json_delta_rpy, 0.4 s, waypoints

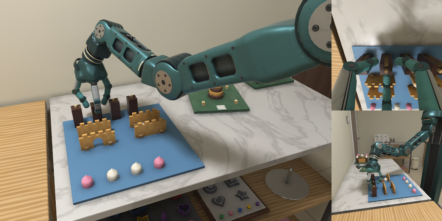R 682 124 72, 0 0 -100, -71 -70 0, 45, tips 0 -31 152, 27 15 152, -26 15 153. Base. Camera -66 398 514, 69 -51 -52, -60 -80 0

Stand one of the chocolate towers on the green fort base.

{"arm": {"position": {"x": 0.1, "y": 0.0, "z": 0.0}, "grip": 0.24, "thumb": {"thumb_x": 0.0, "thumb_y": 5.0, "thumb_z": 0.0}, "index": {"index_x": -4.0, "index_y": -2.0, "index_z": 0.0}, "middle": {"middle_x": 4.0, "middle_y": -3.0, "middle_z": 0.0}}}
